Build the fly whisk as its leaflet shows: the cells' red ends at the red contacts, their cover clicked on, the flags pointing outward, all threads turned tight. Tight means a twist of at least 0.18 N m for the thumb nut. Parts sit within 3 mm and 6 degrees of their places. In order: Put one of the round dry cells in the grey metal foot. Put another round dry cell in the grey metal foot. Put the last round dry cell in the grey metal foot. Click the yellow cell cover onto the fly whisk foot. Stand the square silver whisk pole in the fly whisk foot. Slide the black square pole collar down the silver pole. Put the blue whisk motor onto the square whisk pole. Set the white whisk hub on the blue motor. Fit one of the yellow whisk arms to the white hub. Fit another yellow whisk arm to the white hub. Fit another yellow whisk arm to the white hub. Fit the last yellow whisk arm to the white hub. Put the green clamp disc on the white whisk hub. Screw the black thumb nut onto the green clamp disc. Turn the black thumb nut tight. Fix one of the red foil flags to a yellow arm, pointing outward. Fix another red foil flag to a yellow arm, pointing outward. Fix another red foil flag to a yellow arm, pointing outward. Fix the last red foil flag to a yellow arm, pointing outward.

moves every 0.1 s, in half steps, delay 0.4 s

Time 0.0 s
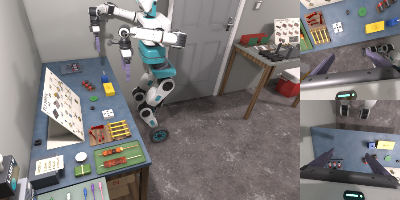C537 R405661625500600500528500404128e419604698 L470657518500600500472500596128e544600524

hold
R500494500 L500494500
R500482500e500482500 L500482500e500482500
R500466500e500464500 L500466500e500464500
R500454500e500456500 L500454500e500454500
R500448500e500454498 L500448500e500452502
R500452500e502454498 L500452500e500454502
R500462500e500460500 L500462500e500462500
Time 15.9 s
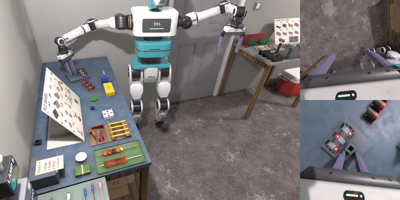C537 R352711608520598492464500407036e391628663 L642638579500600500402500482128e645582653

R496454499
R503446496
R514446490
R536454476502500502500
R557462463503500505500e508490513
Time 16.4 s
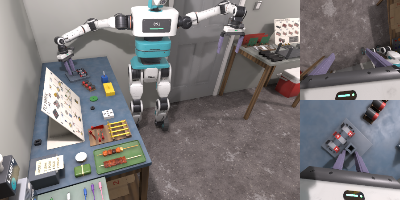C537 R351709608520598492464500407036e391627664 L642638579500600500402500482128e645582653

R571470451501500504500e507498509
R580476444501500504500e502498502
R585480443503500505500e495496495
R587480441501500504500e487498482
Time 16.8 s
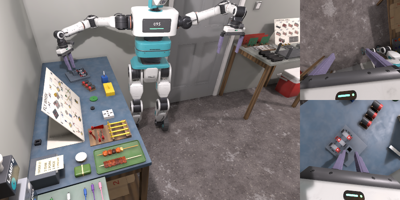C537 R355698605519598493464500407036e391622666 L642638579500600500402500482128e644582653

R587480441501500504500e480496472
R587480441501500504500e475496465
R586480443501500504500e471498453
R585480441501500504500e465494439
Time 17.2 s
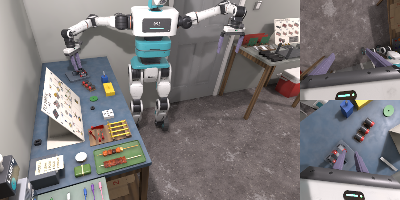C537 R375691592513599495464500407036e391621666 L642638579500600500402500482128e645582653

R585480441501500504500e462488423
R587480441503500505500e461488408
R587478441501500504500e466488397
R587478441501500504500
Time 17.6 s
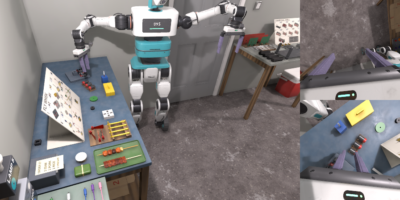C537 R394687579508600496464500407036e384620655 L642638579500600500402500482128e645582653

R585480441501502504500
R582482445501502504500
R571484453502500502500
R553486464
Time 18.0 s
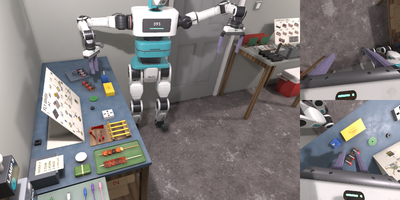C537 R413682567504600498465500406036e377616631 L642638579500600500402500482128e645582653

R528492480500500500500
R509498493
hold
hold
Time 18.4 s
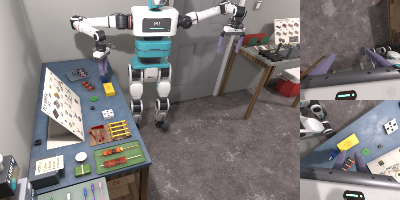C537 R430678556500600500464500407036e377609607 L642639579500600500402500482128e645582653

B504500497
B515500487
B531499474
R499502496 L499502492 B544499464
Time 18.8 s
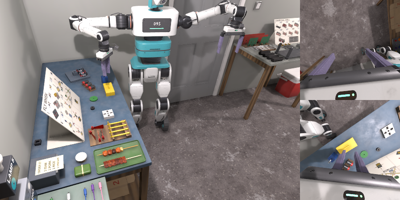C537 R432678554500600500464500407036e377608605 L642638579500600500402500482128e645582653

B552498458
B553498456
B548498460
R500500502 B537499469
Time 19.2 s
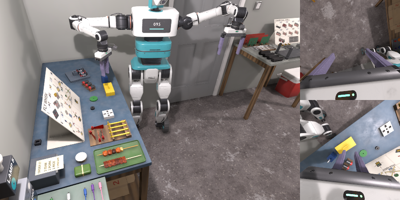C537 R430677551500600499461500408036e377608604 L640638568500600499401500486128e646582641

B522499481
L501498506 B507500491
R501498504 B499500488
B498500473
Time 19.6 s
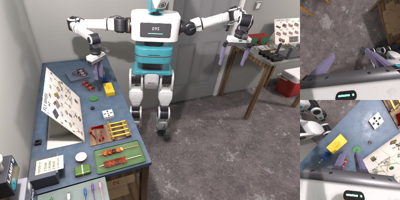C537 R420678538500600500448500415036e375608599 L630639524500600500400500501128e646581594

B500500457
R496502499 L497502495 B500500445
B500500437
B501500435
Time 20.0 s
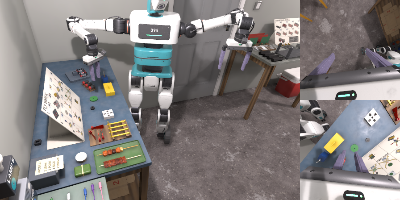C537 R417677540500600500444500417036e375608604 L626638516500600500400500505128e645582586

L498498500 B501500439
L498500498 B500500447
B500500459
B500500475
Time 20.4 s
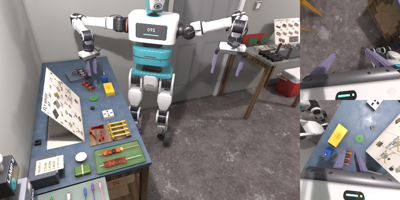C537 R406677558500600500430500428036e376609630 L608639498500600500403500523128e638581562

R500500498 L504500501
R501500496
hold
hold
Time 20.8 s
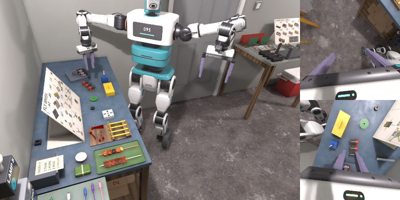C537 R399678574500600500421500439036e380609648 L590638485500600500407500537128e631581546

hold
R494508501500518500497
R487518504500536500500
R481528505500552500500
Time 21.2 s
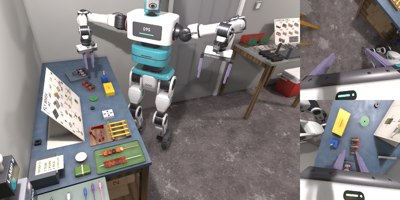C537 R399678574500600500420500440036e380608647 L590638484500600500407500537128e631582546

R479532507500562500500
R477534506500566500500
R477534506500566502500
R477534506500566500500
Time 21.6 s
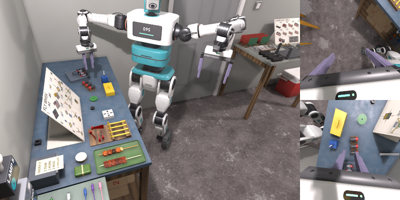C537 R397680575500600500410500456033e380609648 L590638484500600500407500537128e631582546

R477534506500568500500
R477534506500568500500
R477536506500566502500
R477544506500562502500
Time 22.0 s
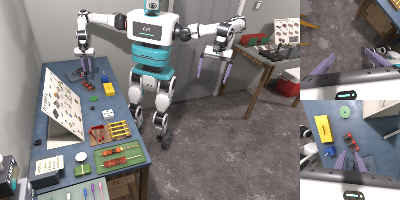C537 R392688576500600500400500505033e381609650 L590638484500600500407500537128e631582546

R481548505500556500500
R489546502500536500500
R496540501500516500500
R498524500
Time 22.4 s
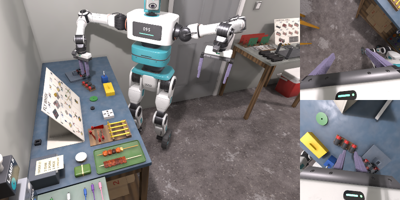C537 R387696578500600500415500553033e381609650 L590638484500600500407500537128e631582546

hold
hold
hold
hold
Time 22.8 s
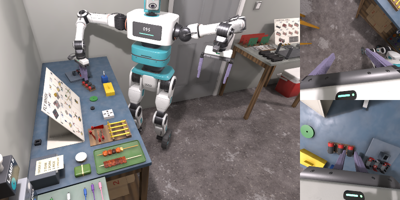C537 R385706578500600501430500572033e380610647 L590638484500600500407500537128e631582546

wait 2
R500518500500502502500
R500536500
R498532500
R498518500
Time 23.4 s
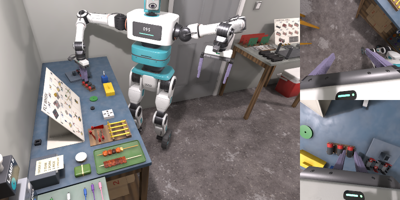C537 R385706578500600500430500571033e380610647 L590638484500600500407500537128e631582546

R500506500498500500500
hold
R500500500
R500500500500500500467
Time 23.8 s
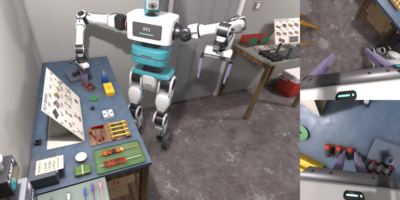C537 R384712578499600500430499572033e379610645 L590638484500600500407500537128e631582546

hold
hold
hold
hold
hold
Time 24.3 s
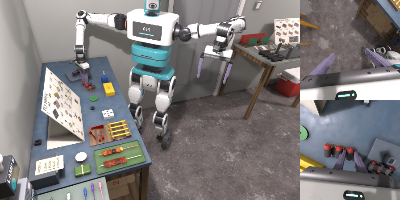C537 R384712578500600500431500572033e379610645 L590638484500600500407500537128e631582546

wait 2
R500476500
R500454502500496500500
R496450512500474500500
R490456521500450500500e520504540
R487468528502434500500e521508542
